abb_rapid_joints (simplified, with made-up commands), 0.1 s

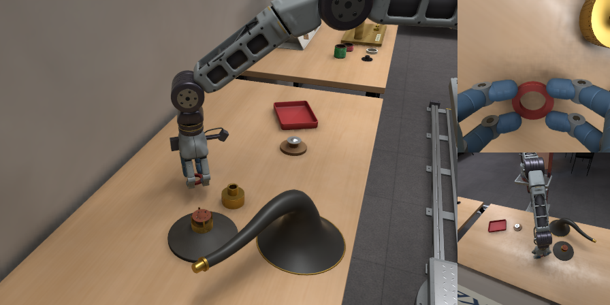R joints -25 77 49 -1 54 -101, 886 316 31, 0 -1 -100, -59 81 -1, 26, tips 18 -22 131, 18 20 131, -18 19 131, -18 -21 131. Torso joints 534. Camera 478 1095 677, 31 -78 -54, -93 -36 -2
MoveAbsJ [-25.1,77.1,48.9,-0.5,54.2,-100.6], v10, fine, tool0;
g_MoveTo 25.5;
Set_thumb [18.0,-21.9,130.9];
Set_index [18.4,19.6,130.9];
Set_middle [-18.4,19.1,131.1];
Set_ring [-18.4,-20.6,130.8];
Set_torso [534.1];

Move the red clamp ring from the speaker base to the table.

MoveAbsJ [-23.9,80.1,46.3,-0.8,53.7,-101.7], v300, fine, tool0;
g_MoveTo 10.0;
Set_thumb [18.0,-18.9,129.5];
Set_index [18.4,14.6,128.9];
Set_middle [-18.4,14.1,128.8];
Set_ring [-18.4,-15.6,128.8];
